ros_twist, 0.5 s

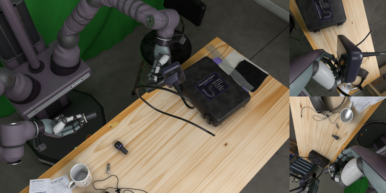R 578 -76 373, 16 99 1, -3 1 -100, 23, tips 16 30 138, 23 73 140, 5 65 139, -9 36 57, -23 36 52. L 650 254 374, 32 -88 -36, -8 -41 91, 12, tips 19 -32 137, 21 -74 144, 5 -45 133, -12 -50 134, -27 -57 121. Camera 1139 -265 1428, -37 35 -86, 68 73 1

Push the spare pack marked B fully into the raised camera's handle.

right_twist: {linear: {x: 0.002, y: -0.022, z: -0.003}, angular: {x: 0.00, y: 0.00, z: 0.00}}
right_gripper: {position: 0.008}
right_thumb: {thumb_x: -0.003, thumb_y: -0.016, thumb_z: 0.010}
right_index: {index_x: 0.001, index_y: 0.008, index_z: 0.004}
right_middle: {middle_x: 0.001, middle_y: 0.009, middle_z: 0.004}
right_ring: {ring_x: 0.000, ring_y: 0.000, ring_z: 0.000}
right_little: {little_x: 0.000, little_y: 0.000, little_z: 0.002}
left_twist: {linear: {x: 0.073, y: -0.026, z: -0.127}, angular: {x: 0.67, y: 0.16, z: 0.10}}
left_gripper: {position: 0.000}
left_thumb: {thumb_x: 0.005, thumb_y: 0.002, thumb_z: 0.001}
left_index: {index_x: 0.000, index_y: 0.000, index_z: 0.000}
left_middle: {middle_x: 0.000, middle_y: 0.000, middle_z: 0.000}
left_ring: {ring_x: 0.000, ring_y: 0.000, ring_z: 0.000}
left_little: {little_x: 0.000, little_y: 0.000, little_z: 0.000}
